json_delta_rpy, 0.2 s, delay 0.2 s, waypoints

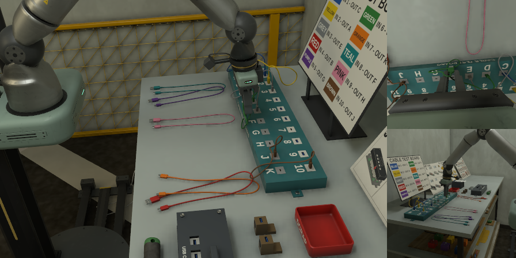R 618 -91 80, 9 0 -100, 1 100 0, 14. Camera 432 -1041 656, 3 83 -55, 100 -7 -5

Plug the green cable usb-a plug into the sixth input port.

{"arm": {"position": {"x": 25.7, "y": 0.7, "z": 57.9}, "rotation": {"roll": -0.2, "pitch": 0.1, "yaw": 0.1}, "grip": 0.04}}
